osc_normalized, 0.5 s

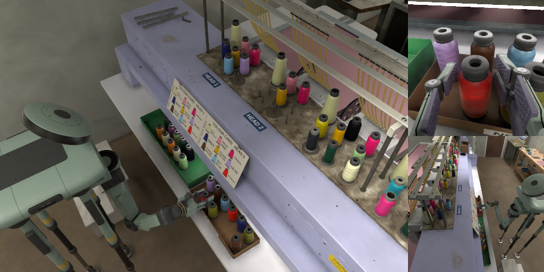R 584 -246 93, 94 14 -32, 15 -99 0, 53. Base. Camera 185 -1057 1561, 31 59 -75, 85 -53 -7

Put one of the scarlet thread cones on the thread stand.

[0.002, 0.001, -0.002, 0.000, 0.002, -0.012, 0.69, 0.000, 0.000, 0.000]
